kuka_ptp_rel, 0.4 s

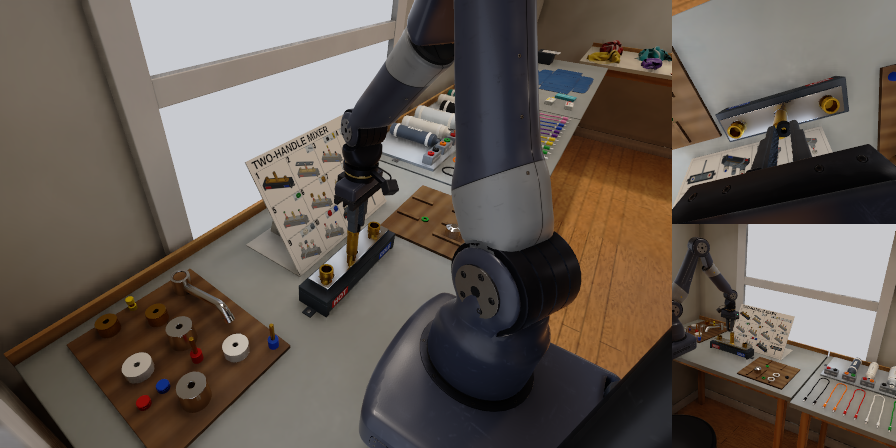R joints 27 32 107 -1 40 -27, 384 -166 166, 0 -1 -100, 0 100 -1, 19. Torso joints 584. Base. Camera 56 388 655, 45 -65 -61, -81 -59 3

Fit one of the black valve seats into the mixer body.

PTP_REL {A1 -11.99, A2 2.96, A3 3.86, A4 -0.08, A5 -6.81, A6 12.06}
GRIP(10.2)
